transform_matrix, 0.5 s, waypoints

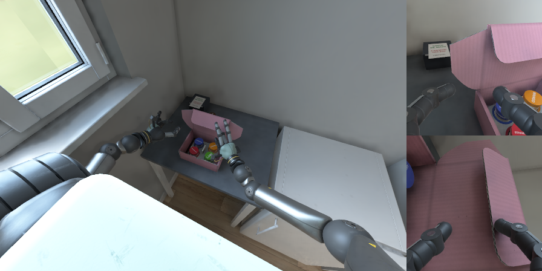R 590 184 153, 64 77 -4, 7 -1 100, 49, tips 0 -36 145, 23 103 129, 0 31 147, -23 103 129. L 530 403 186, 92 -28 -28, -30 -95 -1, 43, tips 0 31 145, 23 -103 129, 0 -30 147, -23 -103 129. Base. Head 26 52. Camera 120 35 783, 55 27 -79, 44 -90 0
right matrix: -0.764 0.075 0.641 0.590 0.643 -0.005 0.766 0.184 0.060 0.997 -0.044 0.153; gripper: 0.049; thumb: 0.000 -0.036 0.145; index: 0.023 0.103 0.129; middle: 0.000 0.031 0.147; ring: -0.023 0.103 0.129
left matrix: 0.267 -0.298 0.916 0.530 -0.090 -0.954 -0.284 0.403 0.959 -0.007 -0.282 0.186; gripper: 0.043; thumb: 0.000 0.031 0.145; index: 0.023 -0.103 0.129; middle: 0.000 -0.030 0.147; ring: -0.023 -0.103 0.129
base: 0.000 0.000 0.000
head: 0.454 0.909

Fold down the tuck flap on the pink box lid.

right matrix: -0.762 0.087 0.642 0.550 0.644 -0.008 0.765 0.136 0.072 0.996 -0.050 0.157; gripper: 0.034; thumb: 0.000 -0.028 0.144; index: 0.023 0.097 0.133; middle: 0.000 0.021 0.145; ring: -0.023 0.097 0.133
left matrix: 0.268 -0.298 0.916 0.530 -0.090 -0.955 -0.284 0.403 0.959 -0.007 -0.282 0.186; gripper: 0.044
head: 0.453 0.908
